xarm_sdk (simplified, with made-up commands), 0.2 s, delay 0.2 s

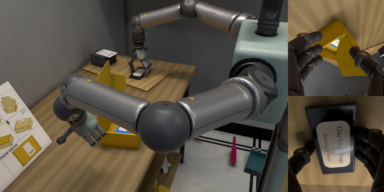R 659 -411 29, -1 0 -100, -99 11 1, 69, tips 0 -46 145, 23 40 146, 0 41 147, -23 41 147. L 558 305 171, 11 -57 -82, 85 -37 38, 45, tips 0 32 145, 23 -30 147, 0 -30 147, -23 -30 147. Base. Camera 109 959 799, 30 -79 -54, -94 -35 -2
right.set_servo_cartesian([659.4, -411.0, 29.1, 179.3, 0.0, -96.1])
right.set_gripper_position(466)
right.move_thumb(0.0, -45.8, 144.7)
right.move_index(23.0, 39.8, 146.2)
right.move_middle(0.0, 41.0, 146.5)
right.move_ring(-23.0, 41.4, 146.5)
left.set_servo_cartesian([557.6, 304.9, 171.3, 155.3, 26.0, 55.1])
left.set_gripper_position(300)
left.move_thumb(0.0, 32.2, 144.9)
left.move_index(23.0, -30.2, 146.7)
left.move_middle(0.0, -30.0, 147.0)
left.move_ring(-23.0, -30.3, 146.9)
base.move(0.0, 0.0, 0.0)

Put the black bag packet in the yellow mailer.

right.set_servo_cartesian([657.3, -411.0, 25.5, 178.6, -0.1, -96.1])
right.set_gripper_position(306)
right.move_thumb(0.0, -31.5, 144.8)
right.move_index(23.0, 28.7, 146.4)
right.move_middle(0.0, 29.9, 146.6)
right.move_ring(-23.0, 31.0, 146.6)
left.set_servo_cartesian([557.7, 304.8, 171.5, 155.3, 26.0, 55.1])
left.move_thumb(0.0, 32.3, 144.8)
left.move_index(23.0, -29.7, 146.9)
left.move_middle(0.0, -29.6, 146.9)
left.move_ring(-23.0, -30.4, 146.9)
base.move(-0.1, 0.0, 0.0)
